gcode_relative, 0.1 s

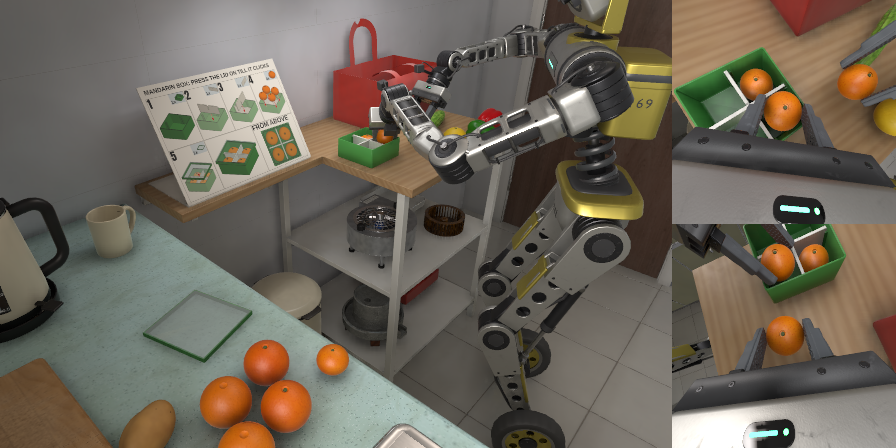R 429 -221 122, 39 50 -78, 79 -61 0, 50. L 505 -134 110, 20 -67 -72, -96 -29 0, 50. Base. Camera 309 1245 632, 21 -83 -51, -97 -24 0

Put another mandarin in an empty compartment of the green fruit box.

T1 G91 G1 X0.0 Y0.0 Z0.0 A0.0 B0.0 C0.0 S45.4
T2 G91 G1 X0.0 Y0.0 Z0.0 A0.0 B0.0 C0.0 S65.0
